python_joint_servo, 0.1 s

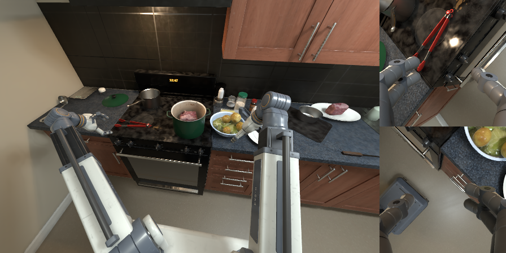R joints 5 117 44 13 -102 42, 527 -160 256, 27 19 -94, 73 -68 7, 68, tips 0 -48 146, 12 37 147, -12 37 147. L joints 52 102 135 38 -81 -20, 552 564 204, 67 -13 -73, -66 -55 -50, 70, tips 0 49 146, 12 -39 147, -12 -39 147. Torso joints 679. Camera 43 13 740, 72 10 -69, 14 -99 0
right.servo_j([0.093, 2.047, 0.044, 0.227, -1.781, 0.728])
right.gripper.move(0.068)
right.move_thumb(0.000, -0.048, 0.146)
right.move_index(0.012, 0.037, 0.147)
right.move_middle(-0.012, 0.037, 0.147)
left.servo_j([0.899, 1.772, 0.135, 0.657, -1.411, -0.344])
left.gripper.move(0.070)
left.move_thumb(0.000, 0.049, 0.146)
left.move_index(0.012, -0.039, 0.147)
left.move_middle(-0.012, -0.039, 0.147)
torso.move(0.679)

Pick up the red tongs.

right.gripper.move(0.054)
right.move_thumb(0.000, -0.039, 0.146)
right.move_index(0.012, 0.032, 0.147)
right.move_middle(-0.012, 0.032, 0.147)
left.servo_j([0.781, 1.748, 0.161, 0.491, -1.327, -0.358])
left.gripper.move(0.051)
left.move_thumb(0.000, 0.040, 0.146)
left.move_index(0.012, -0.027, 0.147)
left.move_middle(-0.012, -0.027, 0.147)
